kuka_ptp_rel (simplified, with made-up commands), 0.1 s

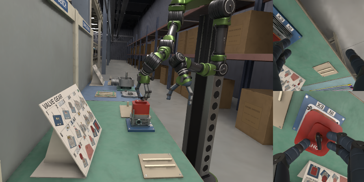R joints -42 43 37 -35 -99 -62, 554 122 190, 0 0 -100, -25 97 0, 32, tips 0 -25 145, 12 24 146, -12 24 146. L joints -3 -12 115 -38 -110 -65, 396 277 200, 21 4 -98, -49 87 -7, 111, tips 0 65 146, 12 -63 147, -12 -63 147. Torso joints 838. Base. Camera 1092 1058 437, -46 -87 -19, -89 46 6

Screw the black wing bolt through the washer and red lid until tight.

R: PTP_REL {A1 0.00, A2 -0.03, A3 0.06, A4 0.00, A5 -0.02, A6 -0.02}
R: GRIP(37.1)
